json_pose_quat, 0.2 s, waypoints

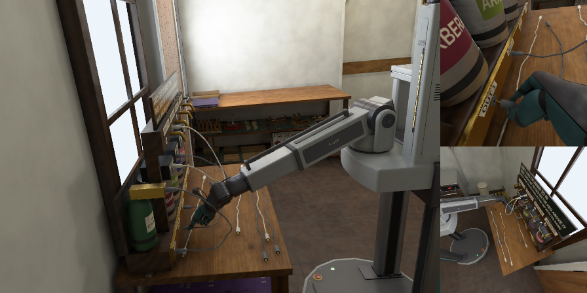R 793 100 49, 66 24 -71, -3 -94 -34, 0, tips 16 37 122, 16 63 122, 7 33 70, -8 28 64, -17 31 56. Base. Camera 621 1229 798, 2 -94 -34, -100 1 -8
{"arm": {"position": [0.793, 0.100, 0.049], "rotation": [0.157, -0.923, 0.074, -0.344], "gripper": 0.000, "thumb": [0.016, 0.037, 0.122], "index": [0.016, 0.063, 0.122], "middle": [0.007, 0.033, 0.070], "ring": [-0.008, 0.028, 0.064], "little": [-0.017, 0.031, 0.056]}, "base": [0.000, 0.000, 0.000]}

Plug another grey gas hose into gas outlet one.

{"arm": {"position": [0.795, 0.099, 0.049], "thumb": [0.018, 0.047, 0.119], "index": [0.017, 0.057, 0.121], "ring": [-0.008, 0.029, 0.063], "little": [-0.017, 0.031, 0.057]}}
